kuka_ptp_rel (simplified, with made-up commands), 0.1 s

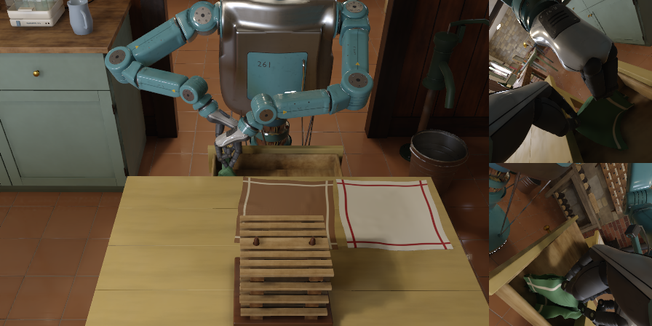R joints 46 65 -58 136 63 -50 -32, 383 -159 815, 32 0 -95, 1 100 0, 0, tips 15 39 123, 16 55 123, 7 45 63. L joints 82 1 -89 81 72 -51 -13, 456 -159 814, 12 0 -99, 1 100 0, 0, tips 16 -39 123, 17 -53 124, 7 -45 63. Torso joints 230. Base. Camera 1661 -116 1779, -78 0 -62, 0 100 0

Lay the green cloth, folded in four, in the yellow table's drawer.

R: PTP_REL {A1 0.08, A2 -2.08, A3 -0.64, A4 0.07, A5 -2.92, A6 -1.99, A7 1.79}
L: PTP_REL {A1 -0.69, A2 1.58, A3 -0.27, A4 1.36, A5 -0.78, A6 1.42, A7 -0.11}
